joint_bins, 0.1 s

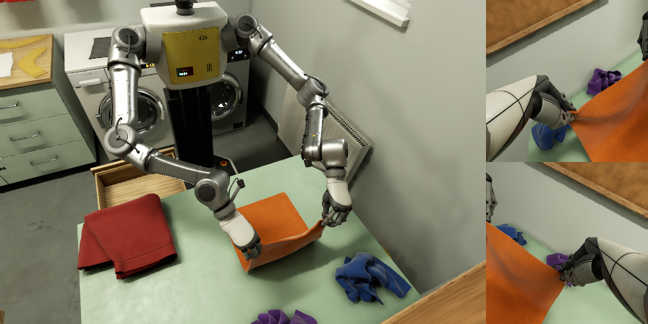R joints 61 27 -57 70 31 -45 55, 863 -52 982, 22 21 -95, 95 17 26, 0, tips 18 50 134, 27 58 137, 6 53 136, -11 51 132. L joints 55 40 -50 74 45 -41 38, 865 208 982, 23 -22 -95, -95 17 -26, 0, tips 17 -44 135, 27 -55 136, 6 -54 136, -11 -51 132. Torso joints 780. Base. Camera 1134 -241 1748, -59 29 -75, 39 92 5

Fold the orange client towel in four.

123 130 129 136 120 127 132 1 128 128 128 128 128 128 128 128 128 128 128 128 122 130 130 136 119 128 133 0 128 128 128 128 128 128 128 128 128 128 128 128 128 128 128 128
